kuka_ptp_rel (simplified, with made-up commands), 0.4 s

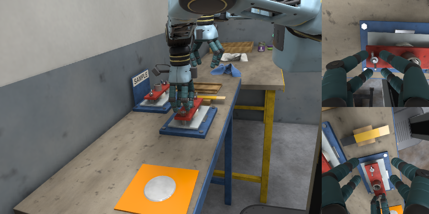R joints 90 33 -79 123 -84 100 110, 348 -61 181, 1 0 -100, -94 34 -1, 55, tips 19 -36 131, 19 35 131, -19 36 131, -19 -36 131. L joints 114 41 -121 120 -81 69 -22, 398 138 90, 0 0 -100, -7 -100 0, 18, tips 20 14 130, 19 -20 132, -19 -12 129, -19 18 131. Torso joints 692. Base. Camera 235 839 378, 30 -88 -37, -95 -28 -10

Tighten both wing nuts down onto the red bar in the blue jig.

R: PTP_REL {A1 0.97, A2 1.85, A3 0.41, A4 1.55, A5 1.49, A6 -0.13, A7 -0.50}
R: GRIP(55.7)
L: PTP_REL {A1 7.26, A2 7.18, A3 3.05, A4 3.38, A5 6.30, A6 7.52, A7 -4.01}
L: GRIP(55.4)
L: SET_thumb({thumb_x -0.5, thumb_y 11.9, thumb_z 0.7})
L: SET_index({index_x 0.0, index_y -8.8, index_z 0.4})
L: SET_middle({middle_x 0.0, middle_y -9.5, middle_z 0.5})
L: SET_ring({ring_x 0.0, ring_y 10.8, ring_z -0.5})
